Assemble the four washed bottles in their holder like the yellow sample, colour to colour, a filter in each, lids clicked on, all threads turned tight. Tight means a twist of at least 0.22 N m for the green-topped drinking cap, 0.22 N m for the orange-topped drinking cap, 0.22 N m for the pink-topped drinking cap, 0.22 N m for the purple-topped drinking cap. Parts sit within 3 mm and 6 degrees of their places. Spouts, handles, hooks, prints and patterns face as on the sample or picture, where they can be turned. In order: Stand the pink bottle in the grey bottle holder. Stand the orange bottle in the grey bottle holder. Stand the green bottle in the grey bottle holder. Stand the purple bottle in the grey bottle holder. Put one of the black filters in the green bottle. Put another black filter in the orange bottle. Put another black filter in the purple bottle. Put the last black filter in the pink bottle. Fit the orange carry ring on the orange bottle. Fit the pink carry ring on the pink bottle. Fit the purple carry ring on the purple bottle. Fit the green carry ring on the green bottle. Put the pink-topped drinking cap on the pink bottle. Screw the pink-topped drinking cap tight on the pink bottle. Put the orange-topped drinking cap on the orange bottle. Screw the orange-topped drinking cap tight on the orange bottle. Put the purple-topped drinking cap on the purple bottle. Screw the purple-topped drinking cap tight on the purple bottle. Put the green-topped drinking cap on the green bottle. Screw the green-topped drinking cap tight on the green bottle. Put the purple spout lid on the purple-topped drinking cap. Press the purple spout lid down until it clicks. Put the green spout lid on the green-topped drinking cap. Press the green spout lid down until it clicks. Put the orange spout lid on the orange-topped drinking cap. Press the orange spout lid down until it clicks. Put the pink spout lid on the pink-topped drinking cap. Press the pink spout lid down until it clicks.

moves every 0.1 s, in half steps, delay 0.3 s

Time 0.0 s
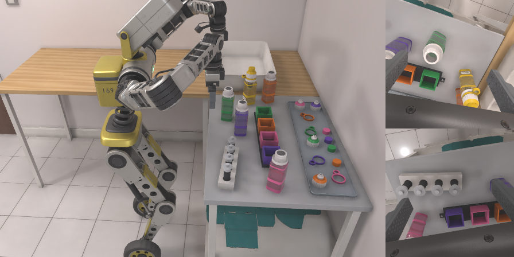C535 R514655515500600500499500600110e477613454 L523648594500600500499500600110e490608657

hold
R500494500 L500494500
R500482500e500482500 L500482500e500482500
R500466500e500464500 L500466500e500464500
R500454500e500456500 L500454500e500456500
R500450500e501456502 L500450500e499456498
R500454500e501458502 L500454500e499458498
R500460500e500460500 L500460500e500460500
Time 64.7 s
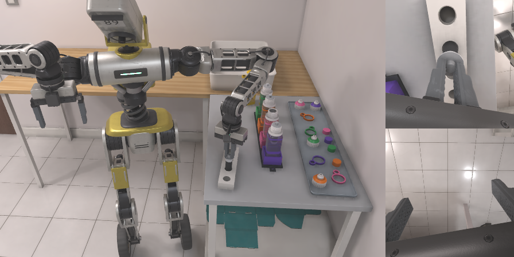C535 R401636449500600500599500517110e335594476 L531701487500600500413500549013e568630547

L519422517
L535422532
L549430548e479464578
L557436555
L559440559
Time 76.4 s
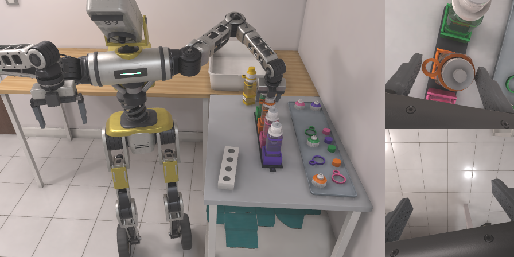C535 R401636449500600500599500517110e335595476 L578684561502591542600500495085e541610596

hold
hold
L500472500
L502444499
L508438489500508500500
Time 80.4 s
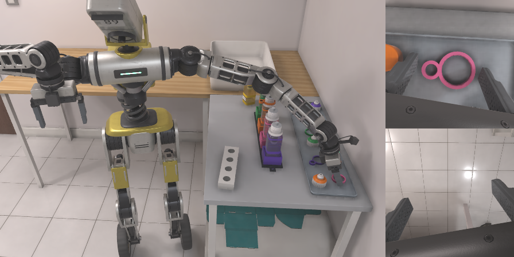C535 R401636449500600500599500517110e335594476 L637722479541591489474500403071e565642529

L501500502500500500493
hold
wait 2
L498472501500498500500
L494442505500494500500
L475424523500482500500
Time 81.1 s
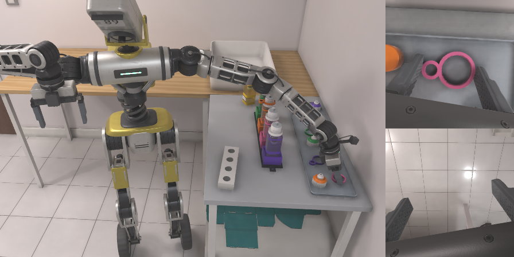C535 R401636449500600500599500517110e335594476 L637722480541591489474500403071e565642529

L457418540500466500500
L444420555500456500500
L438424560500452500500
L434428562501448502500
L433432565501446502500
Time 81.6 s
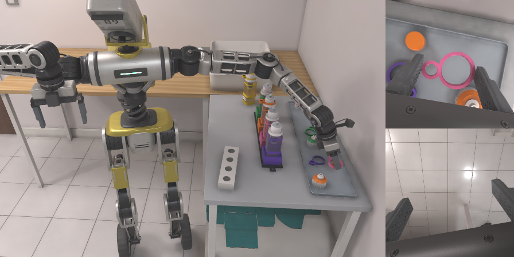C535 R401636449500600500599500517110e335594476 L629702488543590498496500400071e568630546

L430436566501446502500e489482556
L426438568501444502500
L424442569501442502500
L422446570501440502500
L419452572501438502500
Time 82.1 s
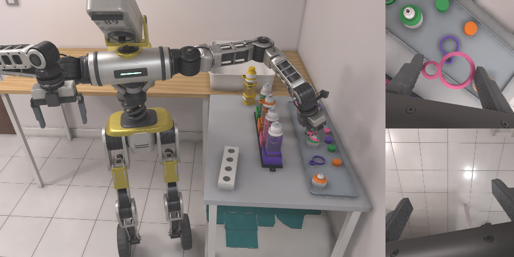C535 R401636449500600500599500517110e335595476 L610683505538590518544499410071e565623562

L415458573501438502500
L413468574501438502500e474474548
L417478572501438502500e469456546
L429492560501448502500e469448537
L445502544499460503500e473448522
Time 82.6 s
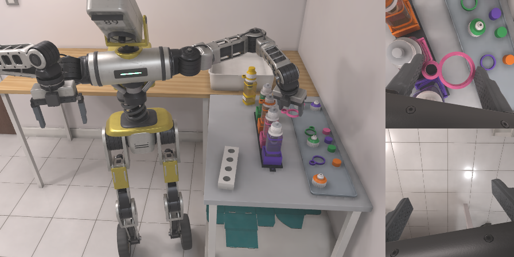C535 R401636449500600500599500517110e335595476 L588671525523591536586499449071e559618575

L471504523499478503500
L490502507
hold
hold
L501520497
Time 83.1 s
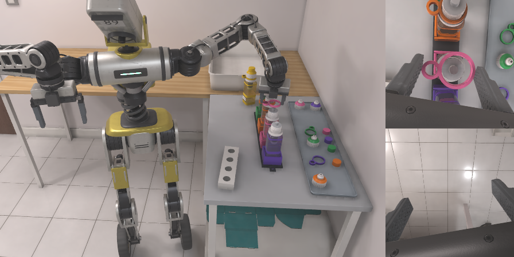C535 R401636449500600500599500517110e335595476 L576670535510591541597500476071e553608581

L501542497
L499548498500498500500
L499544498
L500538500500500500500
L500530500
L500516500
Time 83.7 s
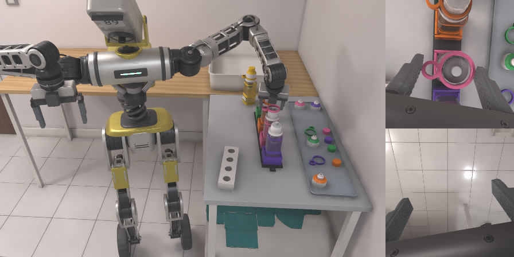C535 R401636449500600500599500517110e335595476 L576679534510591541597500477071e555609579

hold
hold
L500502500500500500513
hold
hold
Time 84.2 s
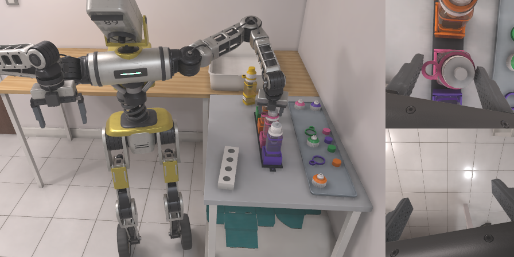C535 R401636449500600500599500517110e335595476 L576684534510591541597500477071e555609578

hold
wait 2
L500472500
L502446499
L509436496498504501500
L523440487495510503500
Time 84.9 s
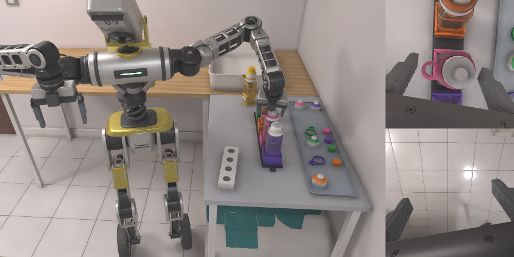C535 R401636449500600500599500517110e335595476 L576682534510591541597500477084e555609578

L550464470488524503500e502494495
L573492454483536506480
L586516448482542509500
L590534447481544511500
L585548446483542510500
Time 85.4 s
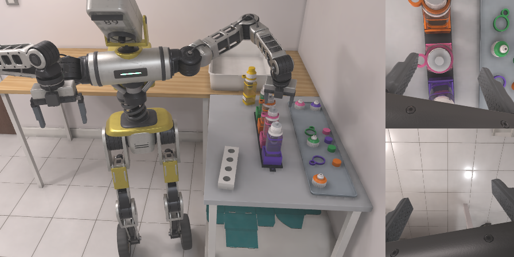C535 R401636449500600500599500517110e335594476 L586670528513594531592500461078e555608578

L578558450483540510500
L573568454485538511500
L569574459487534510500
L562582462489530510500
L554586465491528509500
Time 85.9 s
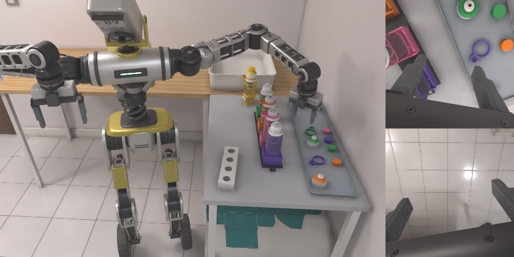C535 R401636449500600500599500517110e335595476 L609683515510599511571501429064e562616567

L548590471494526510500
L541590474494522510500
L531576481496516506500
L521556488496512502500
L511532495
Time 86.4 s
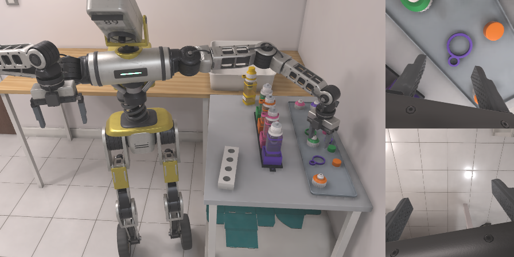C535 R401636449500600500599500517110e335595476 L623706506501600501550501414064e568630547

hold
hold
hold
L496520502
L495540503
L496544500
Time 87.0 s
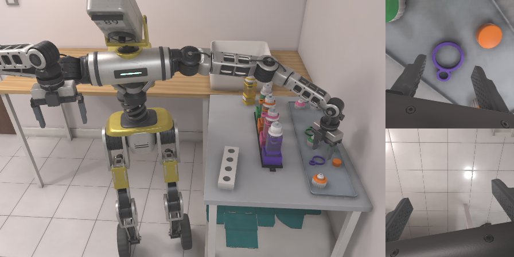C535 R401636449500600500599500517110e335595476 L626714504500600500546500411064e567636540

L497534499
L500518500
hold
L500500500
L499500498500500500481
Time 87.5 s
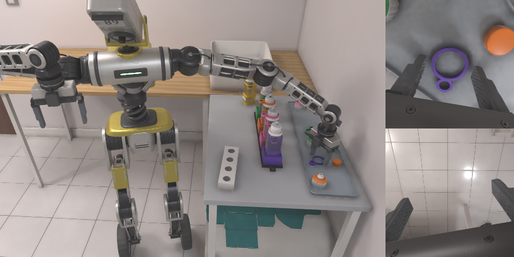C535 R401636449500600500599500517110e335595476 L625722504500600500546500411064e567640537

hold
hold
L500500500
L500500500500500500493
hold
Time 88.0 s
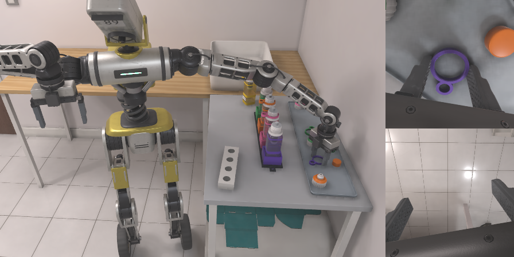C535 R401636449500600500599500517110e335595476 L625723504500600500546500411050e567640537

hold
L500474500
L497446499
L488422503500504500500
L475410503501508502500
L464406504501512502500
L457408503500514500500
L450412502500516500500
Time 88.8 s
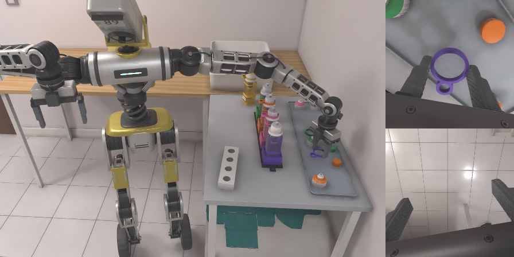C535 R401636449500600500599500517110e335595476 L622707505500600500543500410050e568630547

L444414502499518503500e489474552
L435420504499520503500
L429426505501524502500
L420436504501526502500
L415448503501528502500
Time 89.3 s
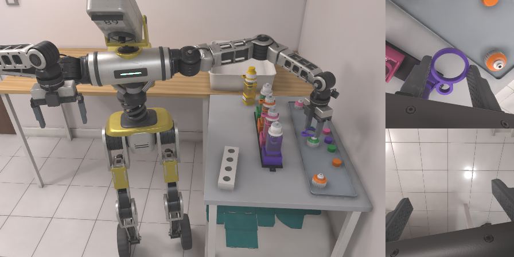C535 R401636449500600500599500517110e335595476 L608683505501600499528499404050e564620563

L409466503501530502500
L407482504501530502500
L422496504499524503500
L444506502499518503500e491500518
L470508501499510503500
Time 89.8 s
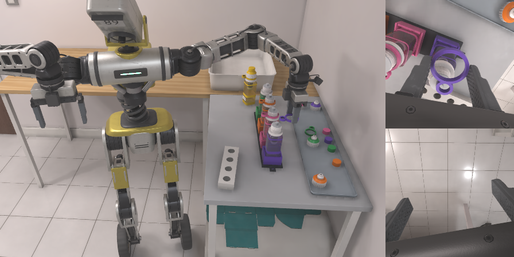C535 R401636449500600500599500517110e335595476 L585670507501600500502500400050e559614574

L490504498501504502500
hold
hold
L498522501
L498542501
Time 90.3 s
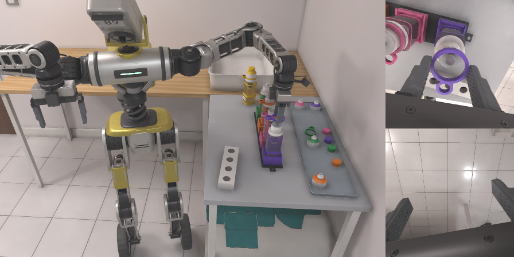C535 R401636449500600500599500517110e335595476 L577671507500600500494500400050e558614576

L500548500
L499544498
L500538500
L500530500
L500516500
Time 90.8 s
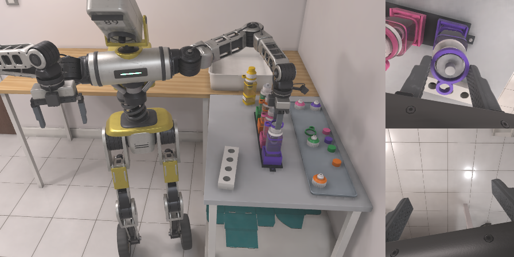C535 R401636449500600500599500517110e335595476 L577681507500600500494500400050e558614576

hold
hold
L500502500500500500513
hold
hold
hold
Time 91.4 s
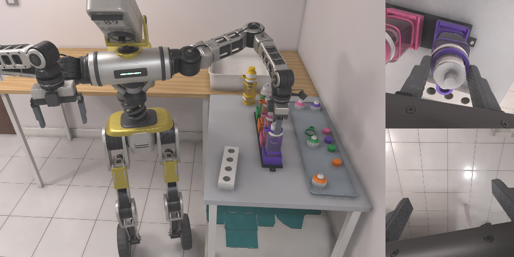C535 R401636449500600500599500517110e335595476 L577685507500600500494500400050e558614575

hold
hold
L500470500
L500440500
L500430500e495500509
L500440500e498506505
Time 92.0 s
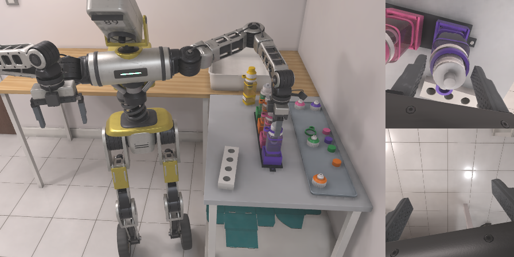C535 R401636449500600500599500517110e335595476 L577682507500600500494500400063e558614575

L500464500
hold
hold
hold
hold
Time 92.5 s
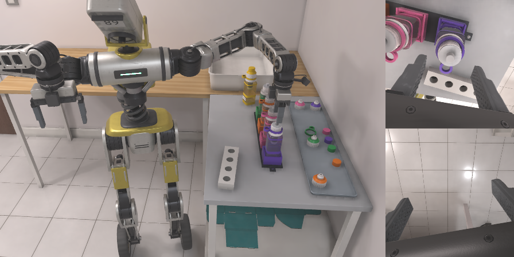C535 R401636449500600500599500517110e335595476 L577670507500600500494500400063e557614577

B500500499
B500500489
B500500472
L499500498 B500500456
R497500499 L498498496 B500500445
R498500501 B500500442
B500500447
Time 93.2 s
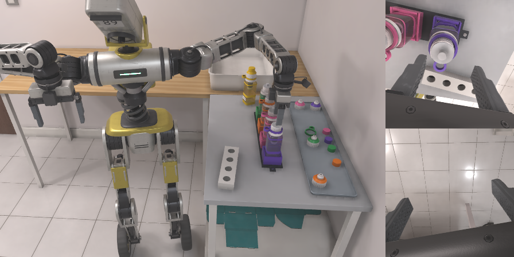C535 R396636451500600500599500511110e330595483 L574670499500600500488500401063e560614567

B500500459
B500500477
L501502502 B496500494
R502500499 L502502504 B483500501
B469500501
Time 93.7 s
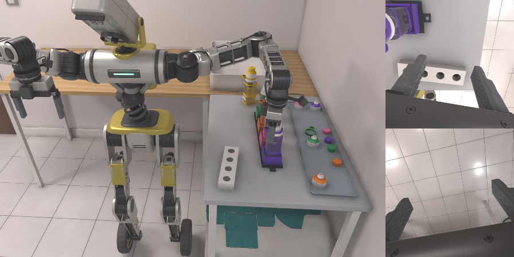C535 R379636461500600500600500493110e322595503 L563670474500600500470500405063e562615545

B462500500
B466500500
B480500500
B495500504
B502500515
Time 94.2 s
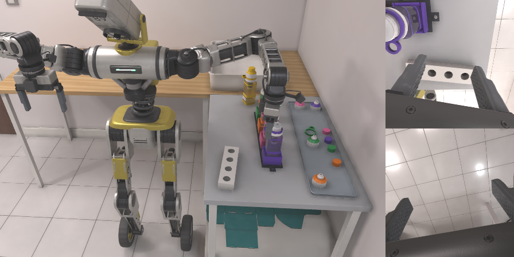C535 R380636474500600500600500493110e323595517 L564670488500600500470500405063e563614561

B502500530
R503498501 L504500503 B501500545
R504498503 L504498505 B500500556
L501500502 B499500564
B499500570
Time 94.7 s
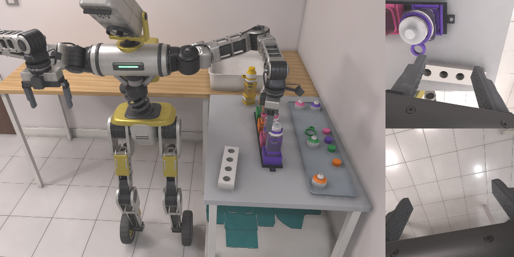C535 R386636473500600500600500499110e327595509 L569670498500600500476500403063e562614573

L501500502 B500500572
R502500499 B500500570
B500500564
B500500556
R498500501 B500500545
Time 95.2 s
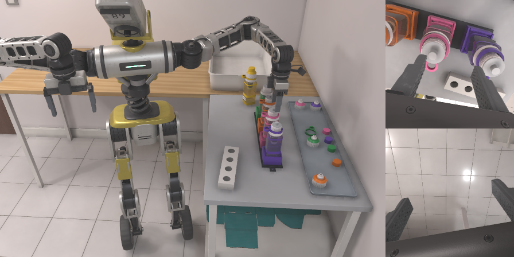C535 R410636463500600500597500524110e344595482 L580670534500600500501500400063e554614605

L499500498 B500500532
R497500499 B500500517
hold
R498500501 L498500496
R498500501
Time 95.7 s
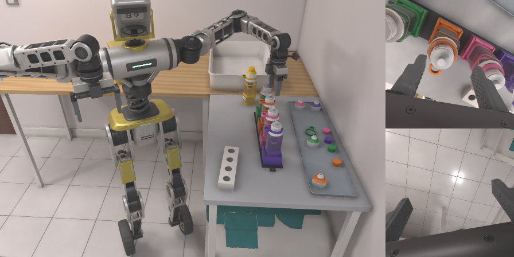C535 R427636459500600500591500541110e357595468 L583670559500600500519500402063e546614622

L500500500
hold
hold
hold
L524508500501514497500
L549518497501528493500
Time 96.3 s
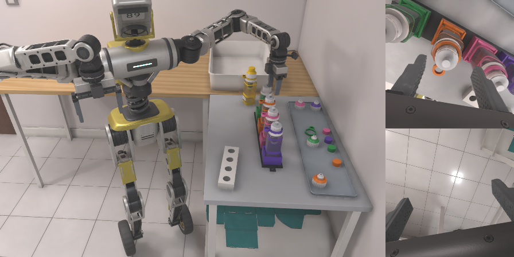C535 R427636459500600500591500541110e357595469 L582670559500600500519500402063e547614622

L568534494501538493500
L577550495500542491519
L578562496498544490500
L575568495498542490500
L573572494498542490500
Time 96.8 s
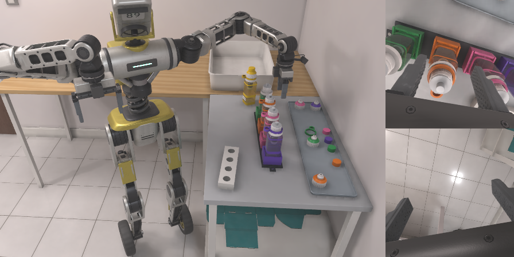C535 R427636459500600500591500541110e357595469 L596677558505600500492500400080e551617617

L573574494498542490500
L571572495496540491500
L570572494496538491500
L567572493496538491500
L564568494495538494500
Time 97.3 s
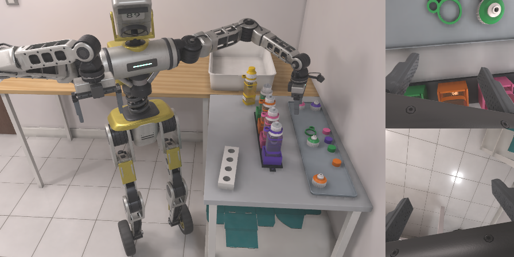C535 R427636459500600500591500541110e357595469 L616696557512599494455500411082e558622607

L555554494495532494500
L542538496497522493500
L522518499498512496500
L506504499
hold
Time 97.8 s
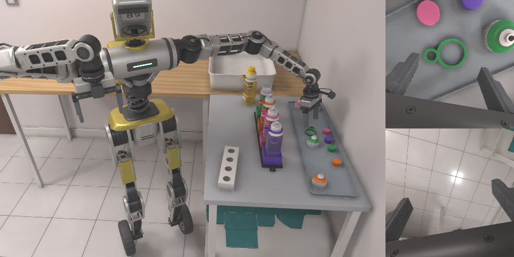C535 R427636459500600500591500541110e357595469 L632712555515598486430500429082e564632594

hold
L498522501500498500500
L496540502
L498544501
L500534500
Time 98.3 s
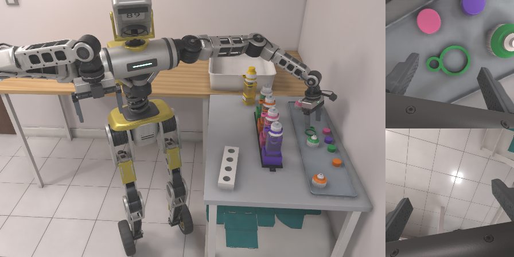C535 R427636459500600500591500541110e357595469 L632715555515598485429500430082e565633593

L500520500
hold
hold
L500498500500500500482
hold
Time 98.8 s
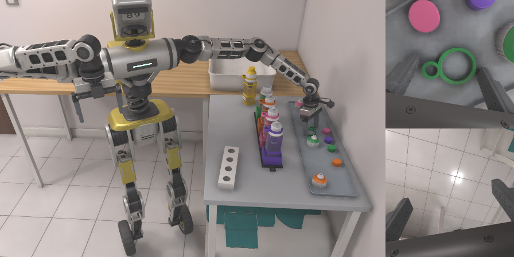C535 R427636459500600500591500541110e357595469 L632722555515598485429500430082e565636590

hold
hold
L500500500500500500493
L500500500500500500504
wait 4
L498474501500498500500
L495444503500494500500
L482424513500478500500
L464414522500460500500
